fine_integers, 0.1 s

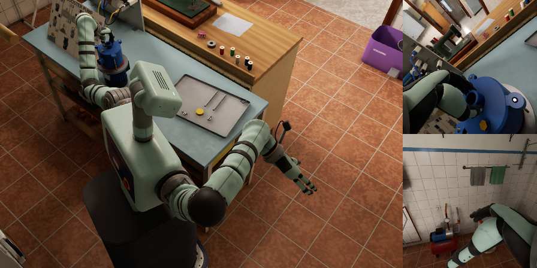R 369 -391 480, 68 -20 -71, -26 -96 2, 81, tips 13 -10 103, 18 89 104, 3 90 105. L 171 751 249, 0 -2 -100, -84 -55 1, 24, tips 13 -21 104, 20 -57 105, 5 -58 105. Base. Camera -208 -745 1438, 32 53 -79, 86 -51 1
36896,-39103,48014,27765,-3639,11411,8060,1260,-1035,10330,1783,8901,10427,338,8965,10527,17071,75077,24937,27467,-14819,205,2418,1276,-2092,10395,2020,-5737,10502,536,-5804,10514,0,0,0

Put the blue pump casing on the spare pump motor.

36892,-39162,48017,27769,-3648,11425,8060,1258,-1031,10331,1785,8896,10429,337,8961,10529,17040,75019,24811,27467,-14823,212,928,1498,-4091,9718,1873,-4695,10214,504,-4859,10160,-2,-3,-1
